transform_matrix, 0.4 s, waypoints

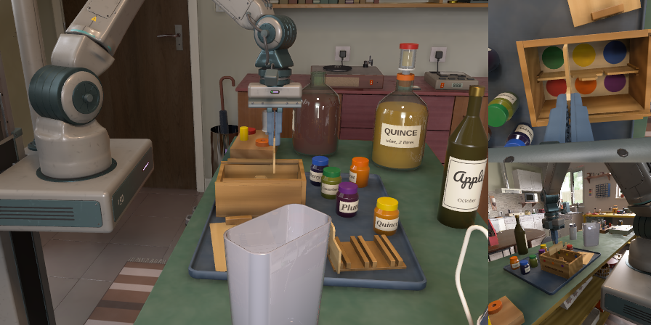R 484 52 162, 0 -6 -100, -100 -1 0, 2. Camera 478 -916 466, -6 94 -35, 100 6 -1
matrix: 0.008 -1.000 0.004 0.484 -0.998 -0.008 -0.062 0.052 0.062 -0.003 -0.998 0.162; gripper: 0.002

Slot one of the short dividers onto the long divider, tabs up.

matrix: 0.009 -1.000 0.005 0.484 -0.998 -0.009 -0.061 0.055 0.061 -0.004 -0.998 0.153; gripper: 0.000
